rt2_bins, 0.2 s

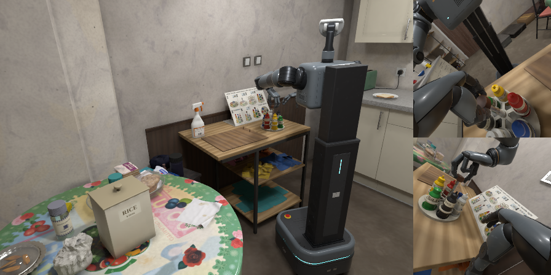R 707 -161 135, 7 28 -96, 26 92 29, 96, tips 17 -13 122, 29 106 123, 6 107 125, -18 107 121. L 579 62 184, 1 -1 -100, 91 41 0, 26, tips 17 -26 123, 25 -68 125, 6 -69 124, -14 -43 56. Base. Camera -1325 986 762, 91 -18 -37, -21 -98 -5

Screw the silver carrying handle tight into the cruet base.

0 128 128 128 128 128 128 1 128 128 128 128 128 128 128 128 128 128 128 128 128 128 129 128 128 129 193 126 149 135 129 116 131 128 117 132 128 129 128 128 128 128
